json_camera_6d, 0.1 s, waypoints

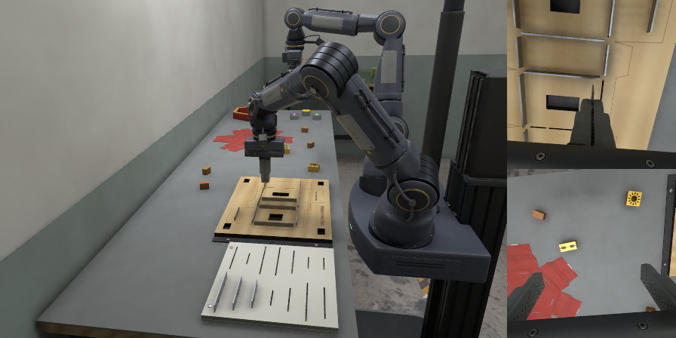R 152 -313 1407, 3 93 37, -17 37 -91, 110. L 36 26 1138, 3 93 37, -99 -3 16, 1. Base. Camera 512, -3 -93 -37
{"right": {"position": [0.152, -0.313, 1.407], "rotation": [0.986, 0.035, -0.164, -0.165, 0.371, -0.914], "gripper": 0.110}, "left": {"position": [0.036, 0.026, 1.138], "rotation": [-0.156, 0.367, -0.917, -0.987, -0.028, 0.157], "gripper": 0.001}, "base": [0.000, 0.000, 0.000]}

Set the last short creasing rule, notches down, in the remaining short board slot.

{"right": {"position": [0.152, -0.313, 1.408], "rotation": [0.986, 0.035, -0.164, -0.165, 0.371, -0.914], "gripper": 0.110}, "left": {"position": [0.036, 0.005, 1.229], "rotation": [-0.150, 0.370, -0.917, -0.988, -0.034, 0.148], "gripper": 0.000}, "base": [0.000, 0.000, 0.001]}
